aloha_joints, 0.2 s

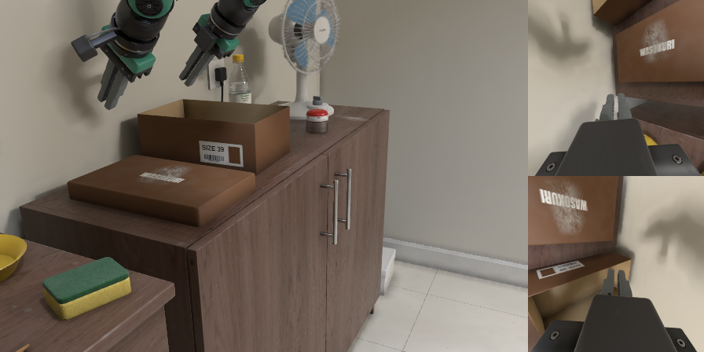R joints -33 4 57 -51 -34 -20, 369 -82 215, 69 -6 -72, 72 2 69, 6. L joints 4 -6 67 46 -23 -134, 353 158 216, 68 -23 -69, -72 -4 -69, 7. Torso joints 639. Base. Camera -295 763 371, 47 -82 -33, -87 -49 -3
[0.072, -0.112, 1.163, 0.797, -0.397, -2.334, 0.09, -0.581, 0.061, 0.992, -0.883, -0.587, -0.344, 0.08, 0.639, 0.000, 0.000, 0.000]

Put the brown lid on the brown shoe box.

[0.075, -0.107, 1.158, 0.817, -0.394, -2.387, 0.11, -0.598, 0.050, 0.997, -0.916, -0.563, -0.333, 0.10, 0.639, 0.000, 0.000, 0.000]
